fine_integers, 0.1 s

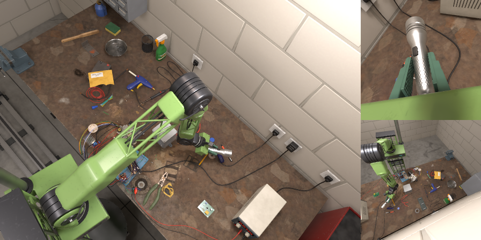R 834 -151 163, 55 -58 -60, -72 -69 0, 29. Base. Camera 232 -358 1675, 33 28 -90, 80 -59 10
83414,-15057,16291,23313,-9958,11641,2928,0,0,0

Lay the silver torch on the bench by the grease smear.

83402,-15087,16335,23291,-9955,11661,2086,-85,188,174
